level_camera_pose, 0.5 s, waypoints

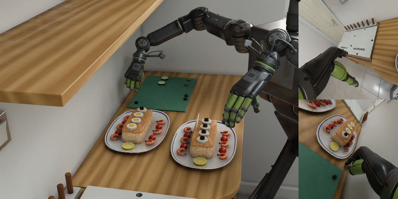R -93 770 1708, -16 99 4, -23 1 -97, 0, tips 15 39 125, 17 51 125, 7 44 73, -9 41 65, -21 39 59. L 242 541 1017, 0 100 0, 85 0 53, 96, tips 15 12 123, 21 -106 124, 4 -106 125, -13 -107 122, -28 -104 102. Base. Camera 858, -2 43 90, 100 4 0
R477693677484599504477501403000t500500500i500500500m500500500r500500500l500500500 L561635504500600500585500553096t500500500i500500500m500500500r500500500l500500500 B500500500

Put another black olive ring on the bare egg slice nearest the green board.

R476703688484599504477501403017t500486500i498519500m500500501r499500500l500500501
